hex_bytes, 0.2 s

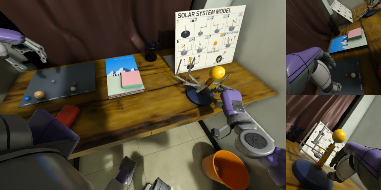R 324 371 263, 8 67 74, 7 -74 67, 15, tips 15 32 125, 21 61 126, 4 62 126, -12 62 122. L -417 235 316, 1 100 1, -71 1 -70, 48, tips 15 -15 124, 24 -78 125, 7 -79 125, -10 -40 66. Base. Head 30 55. Camera 421, 0 82 57, 100 0 0

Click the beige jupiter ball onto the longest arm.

800800800800800800D8680080080080080080080080080080080080070DA018E68008008007F9800800800800800800800800800800800800800800800800800
